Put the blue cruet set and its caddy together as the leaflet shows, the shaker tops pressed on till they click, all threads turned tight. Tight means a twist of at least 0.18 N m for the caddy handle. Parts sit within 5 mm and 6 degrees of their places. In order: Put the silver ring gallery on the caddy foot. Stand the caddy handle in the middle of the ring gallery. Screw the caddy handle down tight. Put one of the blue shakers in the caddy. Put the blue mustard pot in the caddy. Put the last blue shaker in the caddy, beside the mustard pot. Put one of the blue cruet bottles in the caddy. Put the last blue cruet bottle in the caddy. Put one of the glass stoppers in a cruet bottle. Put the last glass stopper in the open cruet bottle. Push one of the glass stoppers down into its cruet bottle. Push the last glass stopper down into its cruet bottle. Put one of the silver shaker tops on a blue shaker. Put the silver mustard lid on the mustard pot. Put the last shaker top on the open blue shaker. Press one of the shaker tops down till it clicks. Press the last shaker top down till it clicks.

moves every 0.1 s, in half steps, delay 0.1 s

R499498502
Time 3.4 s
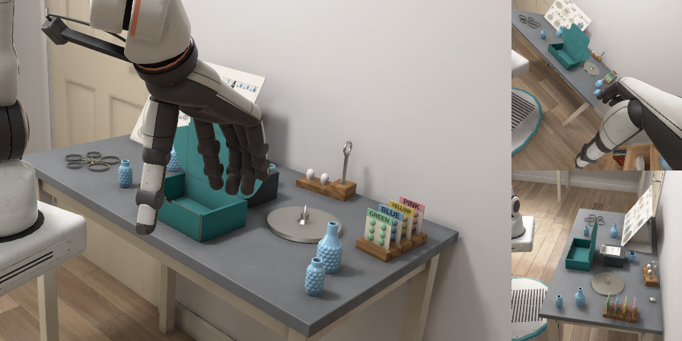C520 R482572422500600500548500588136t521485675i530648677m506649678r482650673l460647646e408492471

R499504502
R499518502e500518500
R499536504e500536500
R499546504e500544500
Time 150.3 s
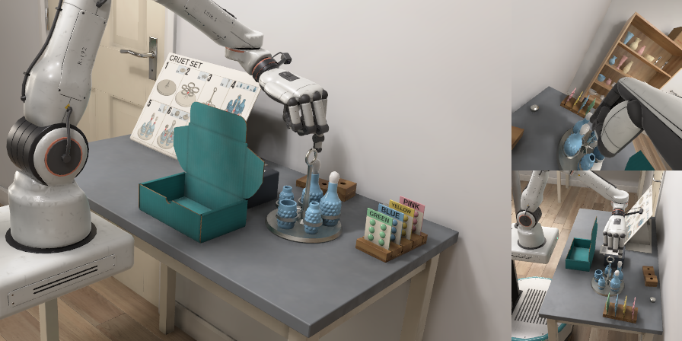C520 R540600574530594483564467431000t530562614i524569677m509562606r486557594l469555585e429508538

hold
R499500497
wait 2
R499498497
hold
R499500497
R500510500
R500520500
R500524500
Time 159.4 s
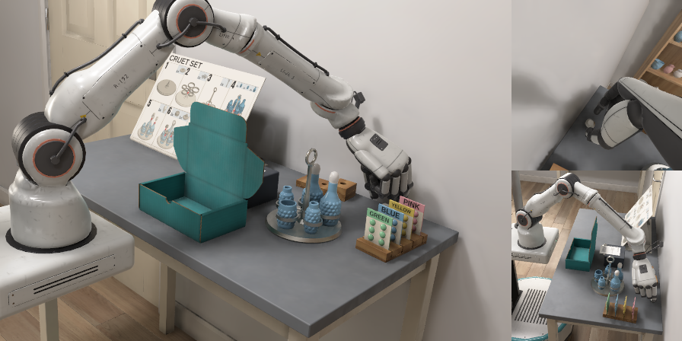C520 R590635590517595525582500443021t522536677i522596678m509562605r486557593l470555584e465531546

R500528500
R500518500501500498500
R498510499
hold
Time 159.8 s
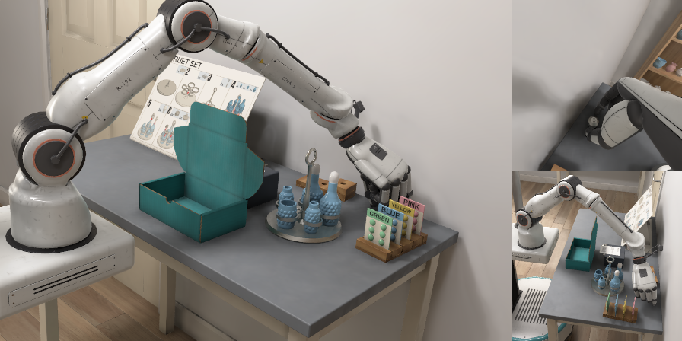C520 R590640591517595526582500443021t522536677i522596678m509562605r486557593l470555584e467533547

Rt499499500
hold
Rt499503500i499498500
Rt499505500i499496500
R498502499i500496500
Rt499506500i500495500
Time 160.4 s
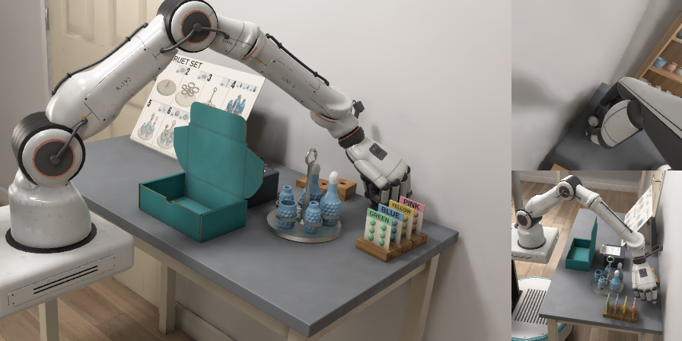C520 R590640591517595526582501443020t522537677i521595678m509562605r486557593l470555584e467533547

Rt499506500i500495500
Rt500506500i500495500
Rt500507499i501495500
Rt500507499i501494500
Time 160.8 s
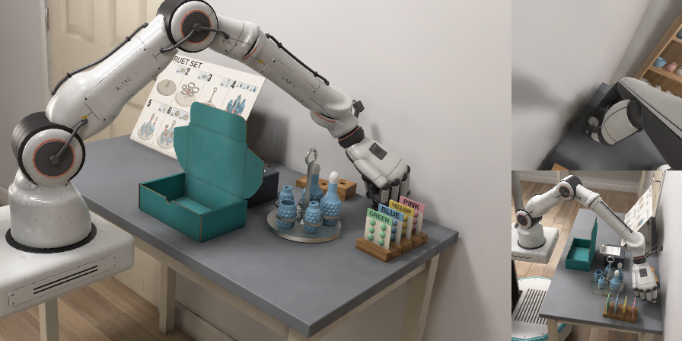C520 R590640591517595526582501443012t522542677i522589678m509562605r486557593l470555584e467533547

Rt499505499i500496499
Rt500510497i501492497m500500497r500500497l500501497
Rt500515496i501488496m500499495r500500496l501500496
Rm500500495r500500496l501501496
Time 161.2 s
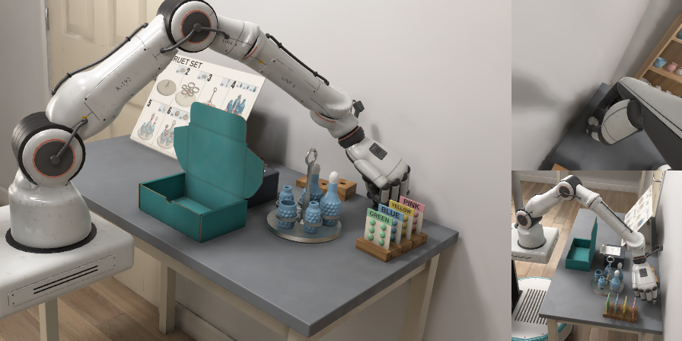C520 R590640591517595526582500443010t522543677i522587678m509562605r486557593l470556584e467533547

Rm500500495r500500496l501501496
Rm500500496r500501496
Rt501515496m500500496r500501496l500501497
Rm500500496r500501496l500501497
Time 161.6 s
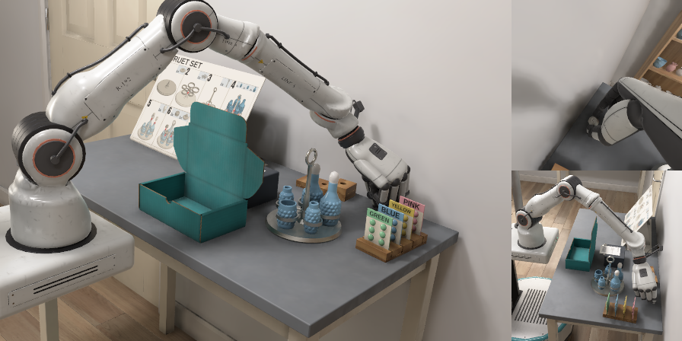C520 R590640591517595526582500443010t522543677i522587678m509562598r486558587l470557578e467533547

Rm500500496r500501496l500501497
Rm500500496r500501496l500501497
Rm500500496l500501497
Ri502488496m500501496r499502498
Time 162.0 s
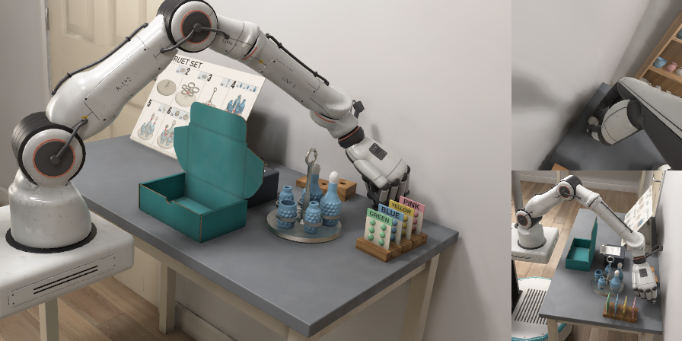C520 R590640591517595526582500443009t522544677i522587678m509562593r486559582l469558575e467533547

hold
R499500497
R499484497
R498464495498496499500
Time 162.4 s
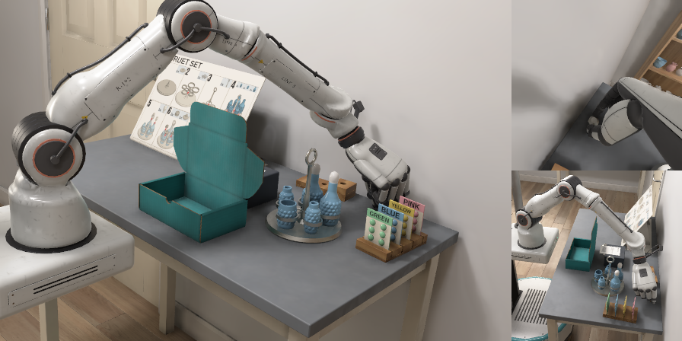C520 R590640591517595526582500443010t522544677i522587678m509563589r486560580l469559573e467533547

R492434482500486500500t501513497i502489497m500501499r500501499
R485418468500476500500t501509498i501493498
R480416452500468500500t501508498i501494498m500500501
R474426440500466500500t501509498i501493498
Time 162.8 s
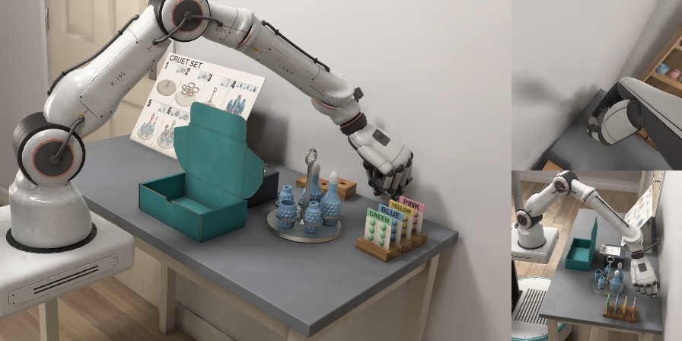C520 R589628588515595527588500452010t522544677i522587678m509564589r486561580l469559572e462526542

R469440432502468501500t501510498i501491498m500500501
R465454430502472501500t501511497i501489497
R462466432499476502500t501512497i501488497m500500499
R456474436499480502500t501513496i502486496
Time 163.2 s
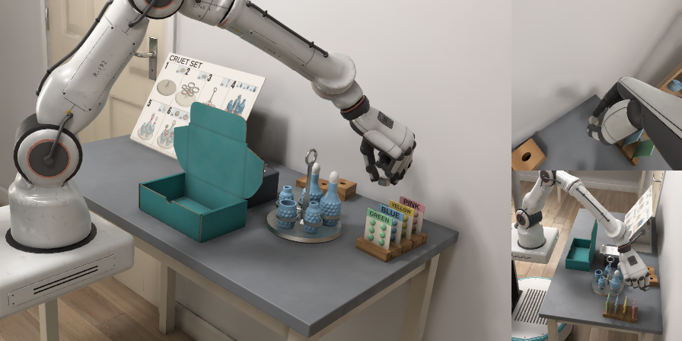C520 R582616574509595530596499473010t522544677i522588678m509564590r486561580l469559572e452516530

R451482438502480501500
R450488442502480501500
R446492445499482502500
R442496450499480502500
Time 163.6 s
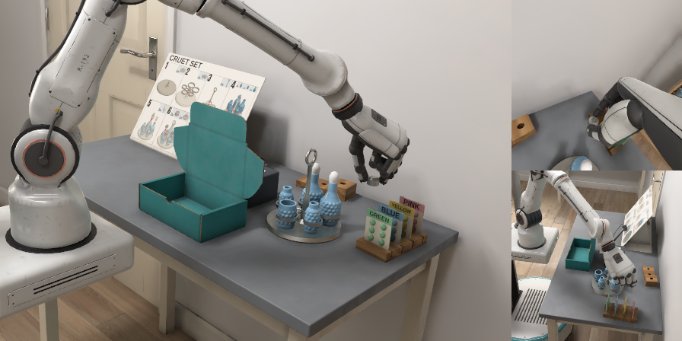C520 R572611560505595531599499488010t522544677i522588678m509564589r486561580l469559572e443510523

R436500454501478503500
R431504456501478503500
R426510458499476502500
R423514461499474502500
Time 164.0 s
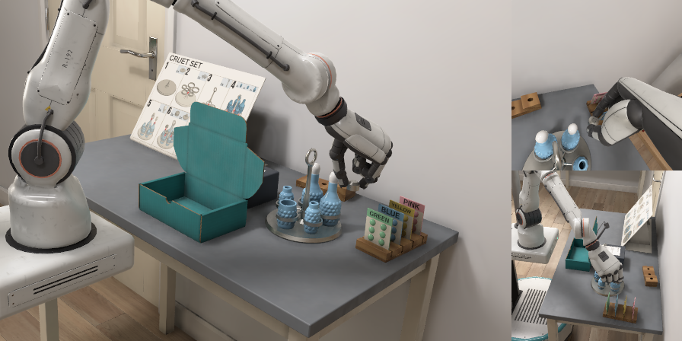C520 R558612550500595531600499503010t522544677i522588678m509564589r486561580l469559572e433506518

R429516468501474503500
R439516476501478503500
R461514485499486502500
R479514494499492502500
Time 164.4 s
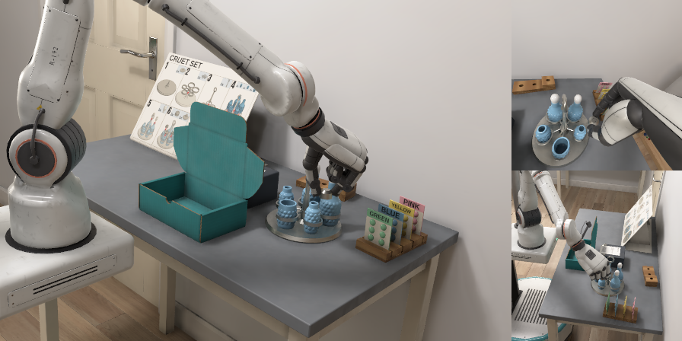C520 R543615543495595530598499520010t522544676i522588678m509564589r486561580l469559572e425504515

hold
Rt501509498i501491497m500501500
Rt501506499i501494498
Rm500500502r500500501l501500501
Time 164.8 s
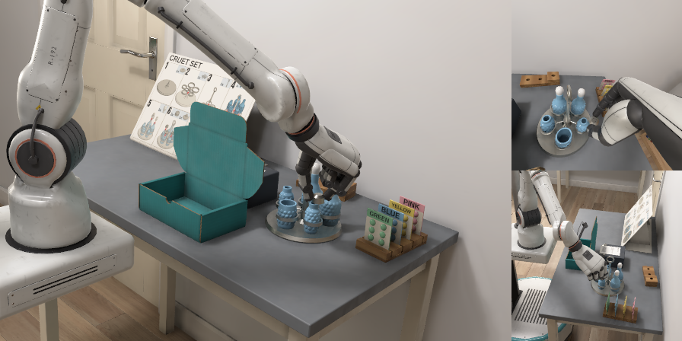C520 R541617542493595530597500523010t522544677i522588678m509564589r486561580l469559572e425504515

Rm500499503
Rr500499502l501499502
hold
hold
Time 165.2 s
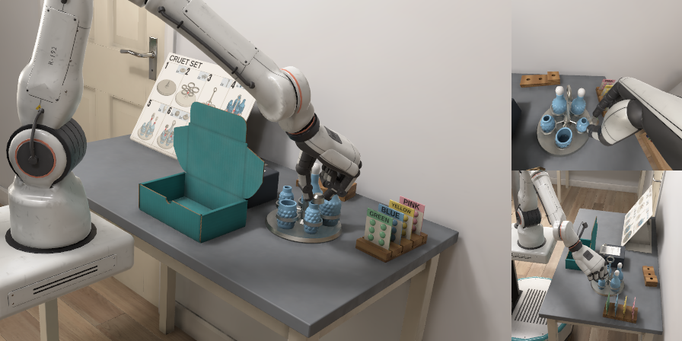C520 R541617542493595530597500524010t522544677i522588678m509563591r486560582l469558574e425504515

R499500502
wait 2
R498498499
R496500505
R493504517
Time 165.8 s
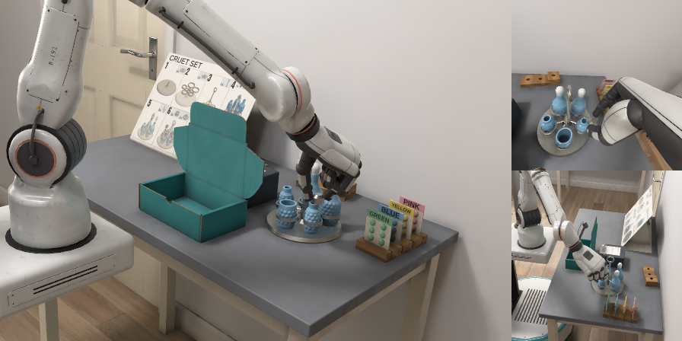C520 R541617542493595530597500524010t522544677i522588678m509563591r486560582l469558574e426504515

R492508527
R492508527
R493506519
R497504507
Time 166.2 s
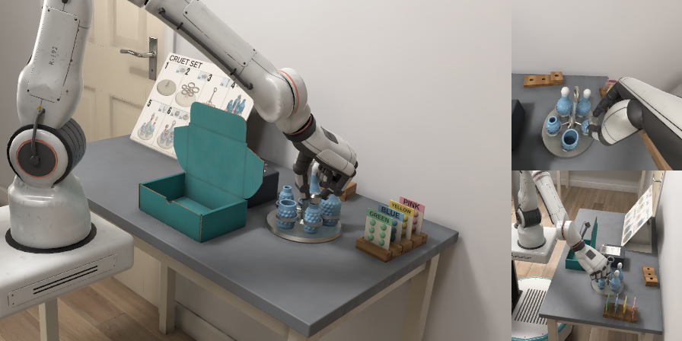C520 R539618547493595530597500524010t522544677i522588678m509563591r486560582l469558574e425504516

R501504503
hold
R500502500
R500502500
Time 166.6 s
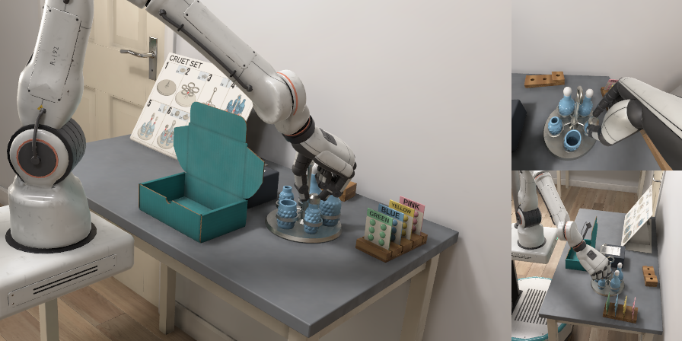C520 R539619548493595530597500523010t522544677i522588678m509563591r486560582l469558574e426504516

R502504501
R502504501
R500504500
R500502500
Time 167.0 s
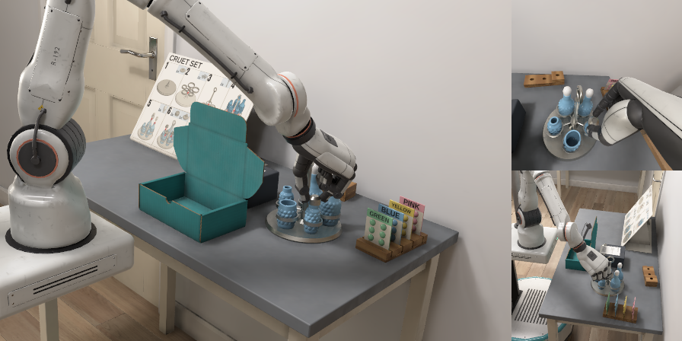C520 R540620548493595530597500524010t522544677i522588678m509563591r486560582l469558574e427505516

R498504499
R497504501
R497504501
hold
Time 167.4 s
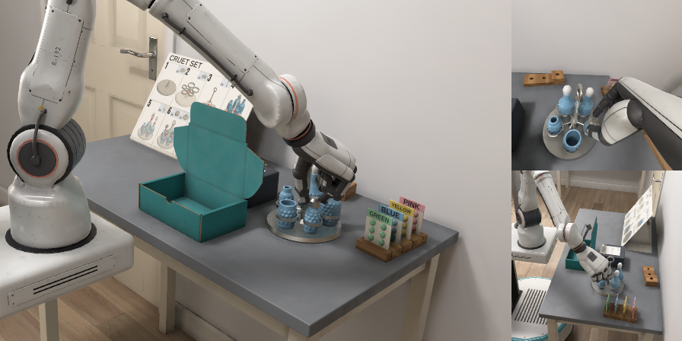C520 R540621548493595530597500523010t522544677i522588678m509563591r486560582l469558574e427505516

hold
hold
Rt501503499i500497499
Rt501500500i500499500
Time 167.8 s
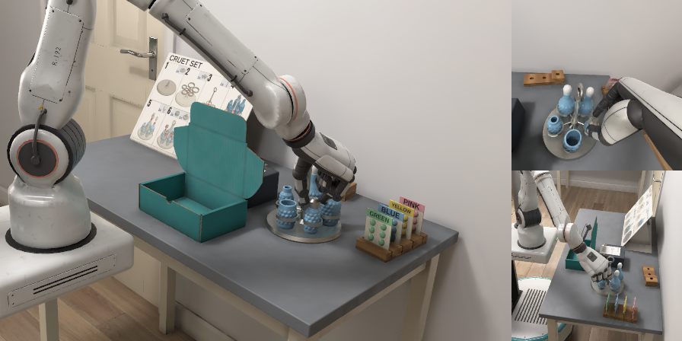C520 R540622548493595530597500523010t522544677i522588678m509563591r486560582l469558574e427505516

Rt500499500i500501500
Rt500498500i500502500
Rt500498500i500502500
Rt500497500i500503500
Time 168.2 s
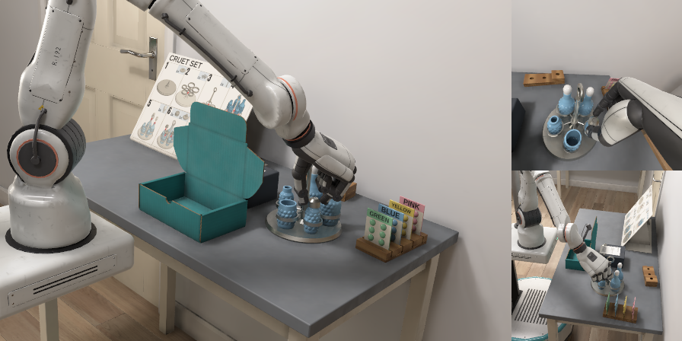C520 R540622548493595530597500523014t522542677i522590678m509563592r486560582l469558574e427505516

Rt500495500i500505500m500498504r500498503l500498503
Rm500498506r500496505l501497504
Ri499503500m500500504r500496505l501498507
Rm500500503r500498504
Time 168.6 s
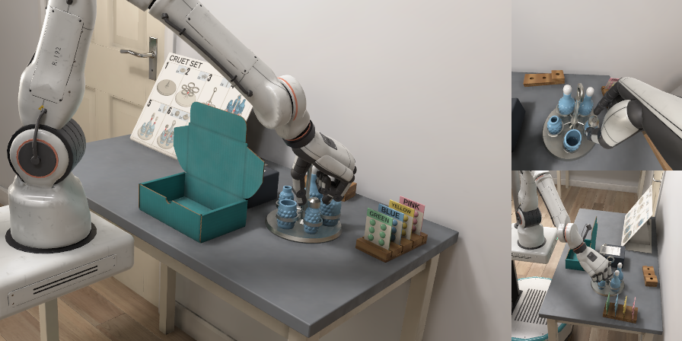C520 R540622548493595530597500523019t522537677i522595678m509561595r486557585l469556577e427505516

Rm499500503r500500503l500501504
Rr500500503l500500503
R498488499m500500503
R498470499m500500503r500501502
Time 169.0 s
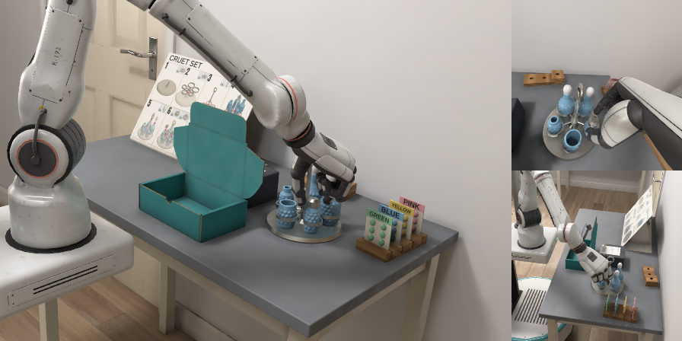C520 R540622548493595530597500524021t522536677i521596678m509561599r486556591l469555583e427505516

R498466499m500500503r500501502
Rm500500503
R500496500m500500503r500501502
Rm500501503
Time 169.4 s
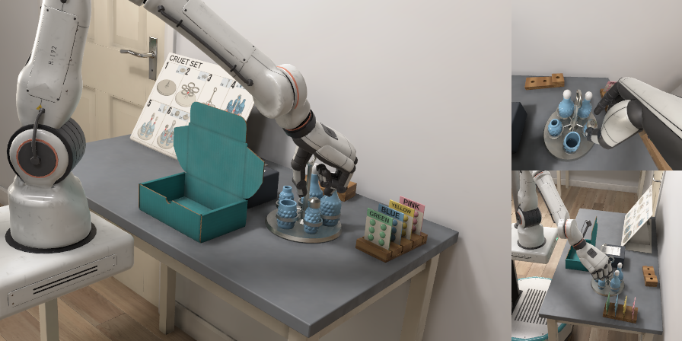C520 R540617548493595530597500523021t522536677i521596678m509561602r486556593l469555584e424504516

hold
Rt500499500i500502501m499501502
R498498499t499488502i500515503m499501514
Rt499470502i501532502m497520549
Rt500459500i506537500m498552566
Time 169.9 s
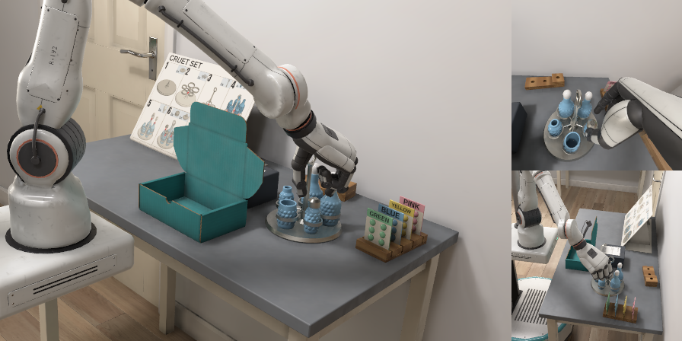C520 R540617548493595530597500524027t521533678i521602680m509561609r486557594l470555584e425504516

Rt501462496i511533496m500579552
Rt501477496i509520496m503558521
Ri506509497m503535502
Rt500497499i503506498m501514499
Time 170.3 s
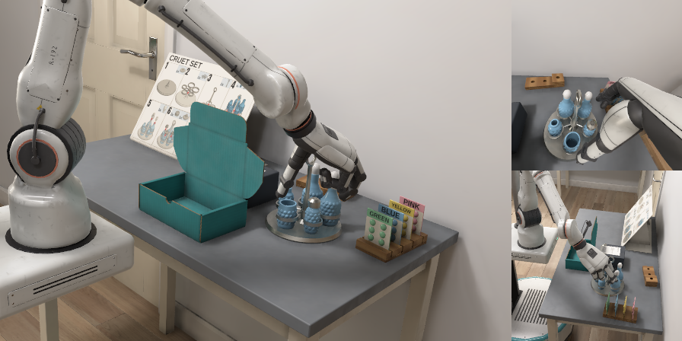C520 R540617548493595530597500524130t522487676i531643679m508635679r486557594l470555584e425504516

hold
R500492500t500505501i501497500m500490500
R500478500t500510501i500491500
R497464501t500515501m500488500
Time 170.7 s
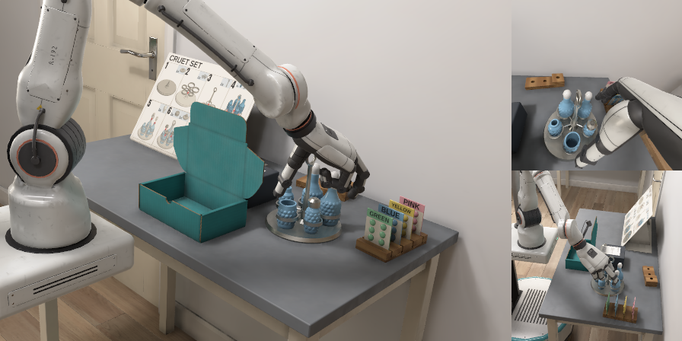C520 R540616548493595530597500523136t522486675i534643679m509645678r486557594l470555584e424504516

R496452500t499513500i500496498m500489500
R495442502498502499500t499512500i500494499m500488500
R494434504496502500500t500513500i500490499m500488500
R490430509494504500500t500513500i500489500m500488500
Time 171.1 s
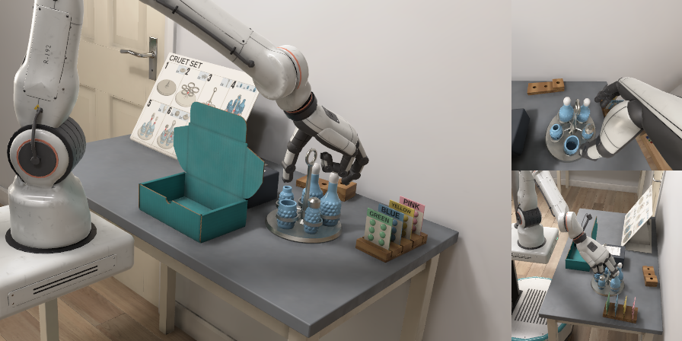C520 R539607549494595530597500523106t521503676i533633678m509628678r486557594l470555584e419503516

R487428512492506499500t500511500i500488500m500488500
R481436521489506500500t500510500i500487500m500488500
R477448525487506501500t500510500i500488500m500488500
R472464532485508500500t500509500i500488500m500488500
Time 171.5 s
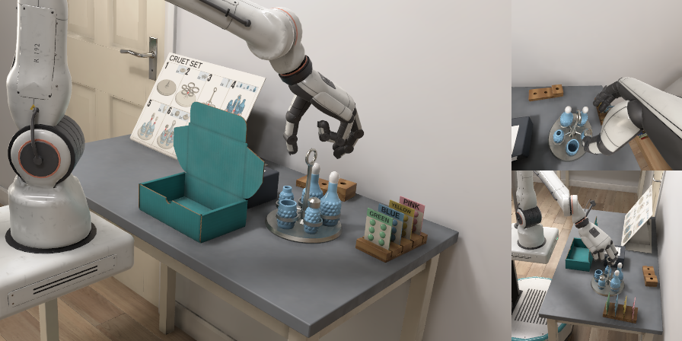C520 R537592551495597524598500519075t521518677i533617678m509612678r486557594l470555584e409503516

R470476538485508500500t500509500i500488500m500488500
R466484543487508501500t500509500i500488500m500488500
R463490550488506504500t500509500i500488500m500495500
R453498559488506504500t500510500i500495500m500496500
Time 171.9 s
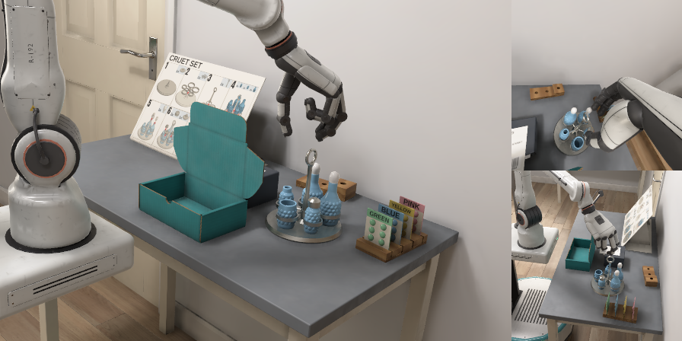C520 R532586557496599515599502513051t521529677i533603678m509599678r486557594l470555584e403503515

R446510567489506502500t500504500i500495500m500498500
R441522567491504501500t501509498i500494499m500493498r500500498l501501499
R440528567493504502500t500501500i500498500m500499500r499500500l501500501
R434534564492506503500t500506499i500497499m500497499r500500499l501500500
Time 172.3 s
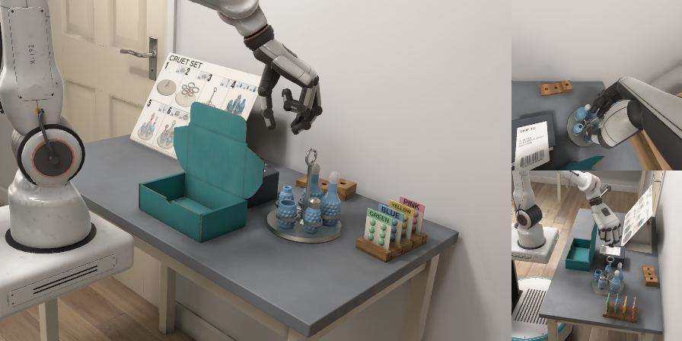C520 R521587570496600506600504508034t521538677i533594678m509593678r486557594l470555584e400503512

R435538561491506501500t501520495i499490497m500492497r500501497l500500497
R435542556491506501500t500501500i500499500m500501500r500500501l500500501
R434544554491506501500t500493502i500505502m500505502l500500501
R430544552491508501500t499488503i501507502r500500502l500500502
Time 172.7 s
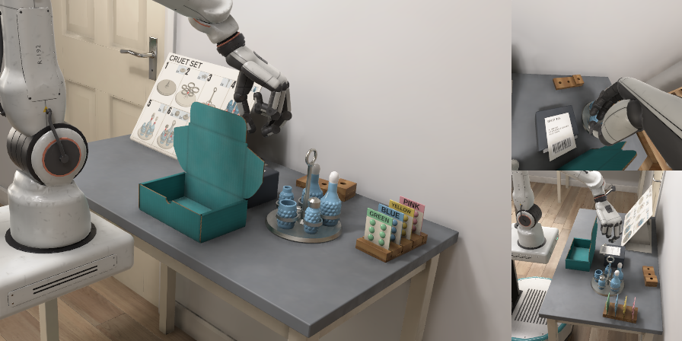C520 R505596585496600498600504502011t522553673i533585676m509586675r486557592l470556583e403503511

R428544551489508502500
R429544550489508502500
R431544550488508504500
R430546548488508504500
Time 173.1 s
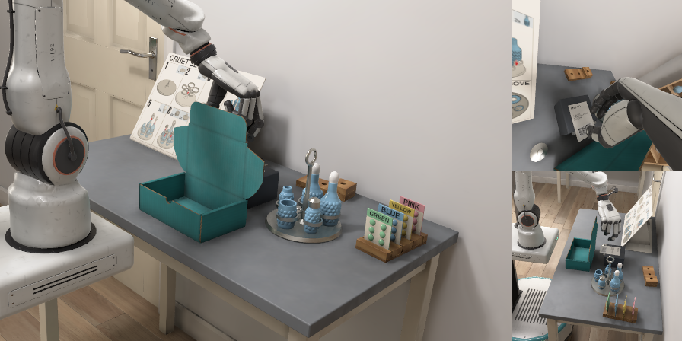C520 R490606596497599490600503496029t521541676i534592678m509592678r486557594l470555585e408503517

R432548547488508504500
R439552541490508505500
R453554533493506506500
R466552521496504505500
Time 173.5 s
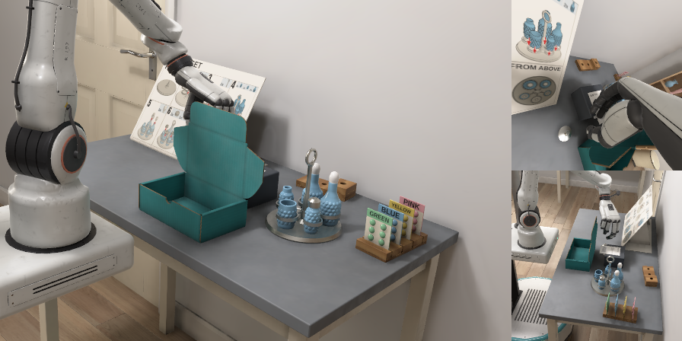C520 R475616606496598481599502489029t521541676i534592678m509592678r486557594l470555585e413504530

R477546515496502505500
R484540509
R492534503
R499522497
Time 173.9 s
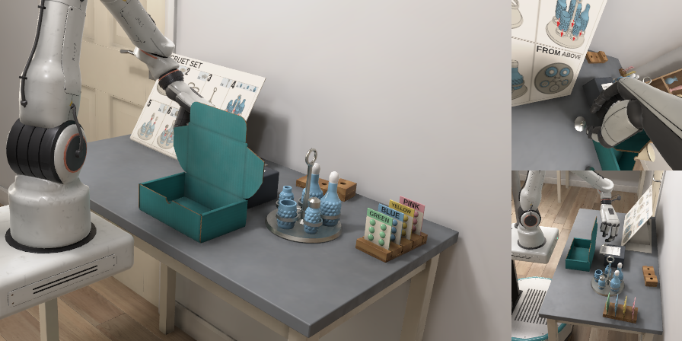C520 R469626610493597477599504487029t521541676i534592678m509592678r486557594l470555585e415506540

R501508496
hold
R501498498500502500500
hold
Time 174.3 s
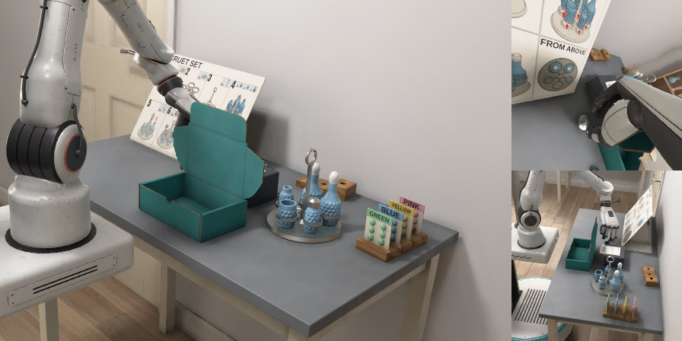C520 R469630610493597477599505487029t521541676i534592678m509592678r486557594l470555585e415507541

hold
R501510498
R501524498
R499532497
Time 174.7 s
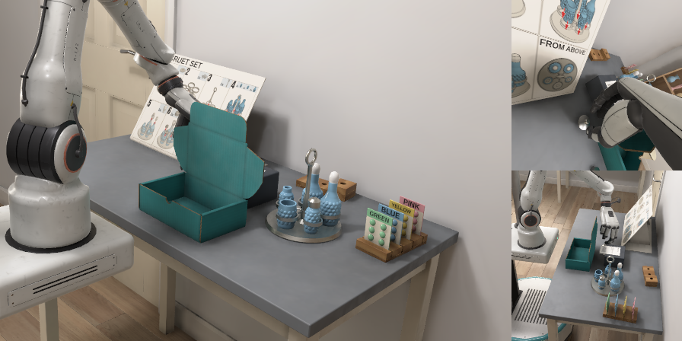C520 R469630610492597477599505486029t521541676i534592678m509592678r486557594l470555585e415507542

R500532496
R501524498
R501518498
R501510498
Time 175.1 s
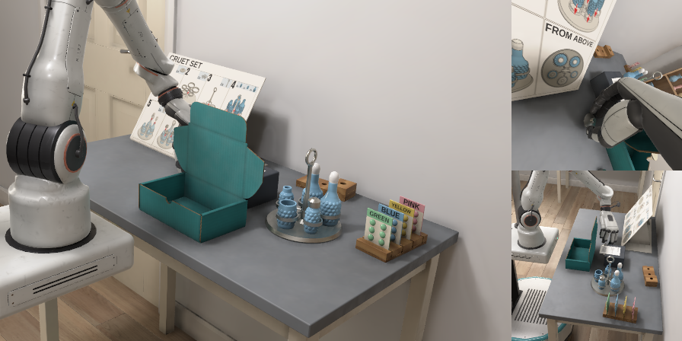C520 R469637609492597477599504486029t521541676i534592678m509592678r486557594l470555585e416508546

hold
R500500496
hold
Rt500503500m500497500
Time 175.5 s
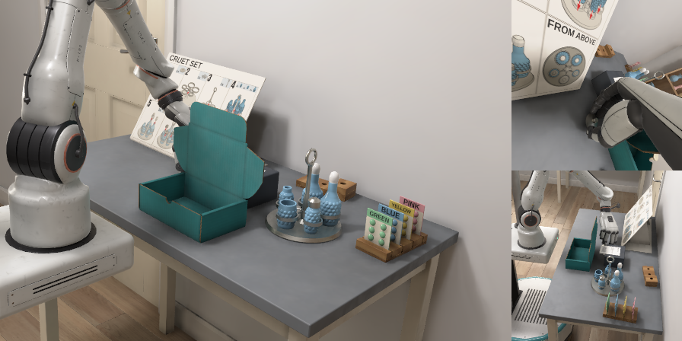C520 R469638610493597477599504486029t521541676i534592678m509592678r486557594l470555585e417509547

Rt500505500m500495500
Rt500505500m500495500
Rt500504500m500495500
Rt500504500m500495500
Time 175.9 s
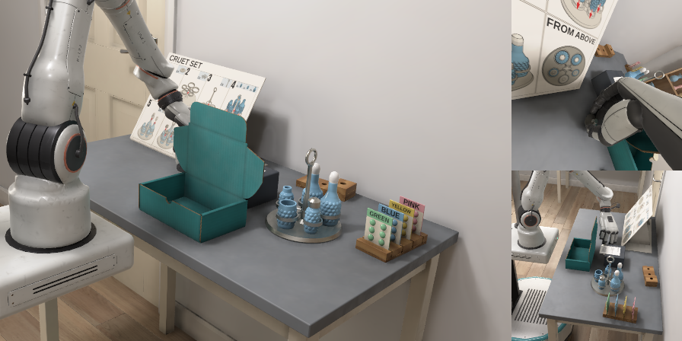C520 R469638609492597477599504486023t521545676i534592678m509587678r486557594l470555585e417508547

Rt500504500m500495500
Rt500499500m500495500
Rm500495500
Rm500495500
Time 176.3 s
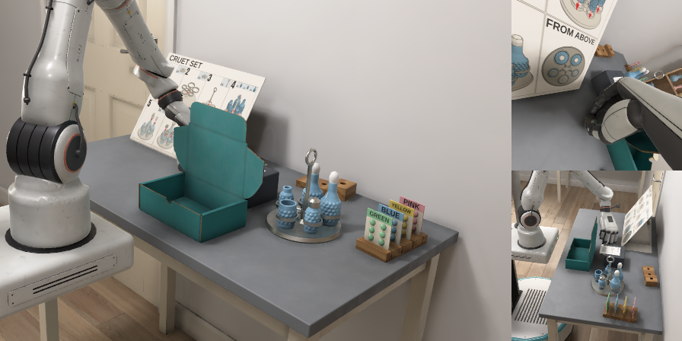C520 R469638609492597477599504486019t522547677i534592678m509583678r486557594l470555585e417508546

Rm500495500
Rm500495500
Rm500495500
Rt500505499i500498500m500499499r500500499l501500499
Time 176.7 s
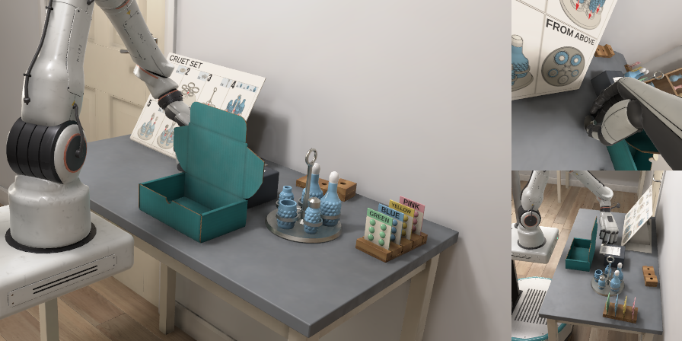C520 R469638609493597477599504486019t522544677i534592678m509578678r486557594l470555585e417508546

Rt500507499m500500499r500500496l501501497
Ri499497500m500499499l501500496
Rr500500496l500500496
R501498498r500500496l500500497
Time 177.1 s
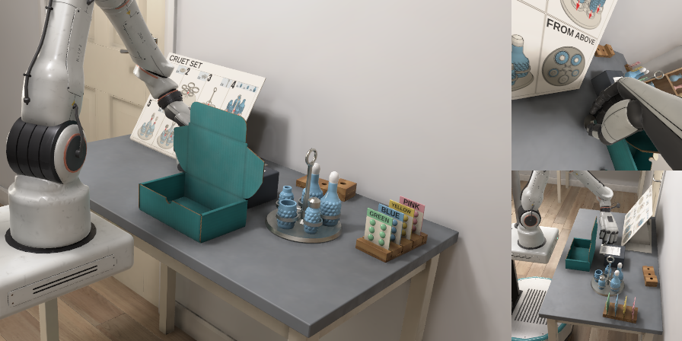C520 R469638609492597477599504486015t522546677i534590678m509576677r486557591l470556582e417508546

R501484498
R503464497t499505499i500499500m500498500r499501497l500501498
R516440493500502500500
R530422488500506500500m500498500r500501498
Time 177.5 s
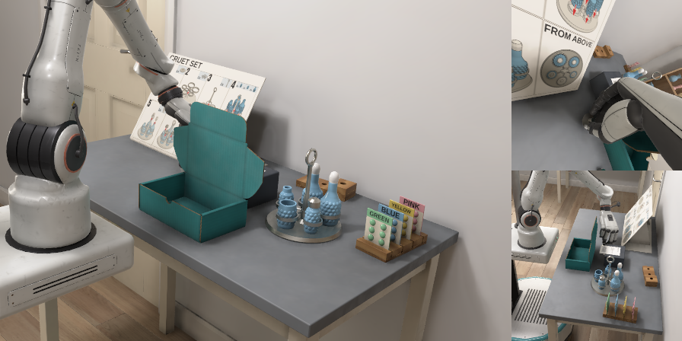C520 R469635609492597477599504486010t522550676i533588678m509575677r486557587l470556578e416508544

R548410480500510500500t500500501i501498500m500499501r500499508l501499507
R563404471500516500500t500503501i501495500
R575404461500520500500
R583412453500524500500t500506500i500495500
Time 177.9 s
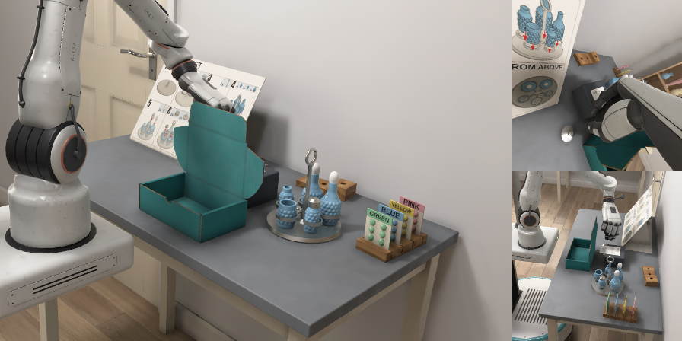C520 R479616605491597478598505478006t521552677i534586678m509574678r486557592l470556583e416505536

R571436457498522499500t500506500i500495500
R535472475498512499500i500495500
Ri500494500
R498500499i500494500
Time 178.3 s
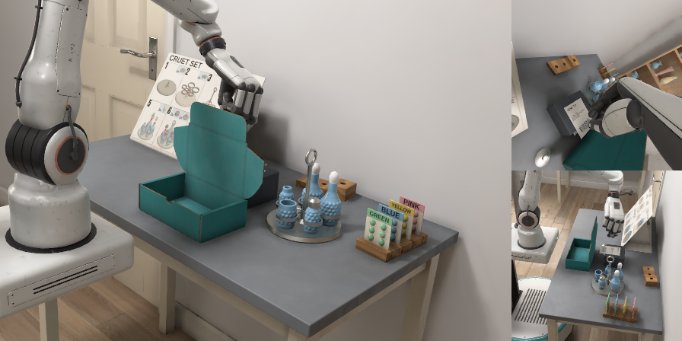C520 R492602598487597481594506465000t522558677i534579678m509574678r486557594l470556585e417505533

Rt500503499i499499499m500498499
R501498498500500500500i499500499r500500498l500500499
Rt500503499l500500498
Rt500504499i500499500m500498499r500501497l500500497
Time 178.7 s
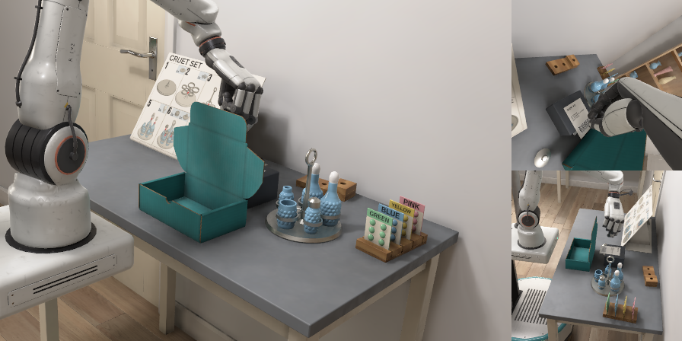C520 R492602598488597480594505465000t522559677i533575678m509574678r486557594l470556585e417505533

R499500497r500501497l501500497
R496498499t500502499i500500499m500499499
R495494502t500494500i500506501m500507500r500500501l501500500
R486498508500496500500t500484500i501514501m500515500r500500503l500500503
